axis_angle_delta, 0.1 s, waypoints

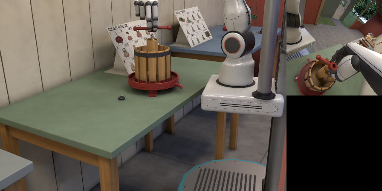R 460 -37 1063, 0 0 -100, -28 96 0, 27, tips 21 40 177, 34 89 178, 9 89 178, -14 60 80, -31 59 72. Base. Camera -25 1487 1302, 31 -89 -34, -95 -32 -3

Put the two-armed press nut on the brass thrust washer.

position: 0.2 -0.1 -0.6; gripper: 1.4; thumb: 0.2 2.5 -0.8; index: -0.2 -1.3 -0.4; middle: 0.0 -1.2 -0.4; ring: 0.0 0.0 0.0; little: 0.1 0.0 0.0
base: 0.0 -0.1 0.0
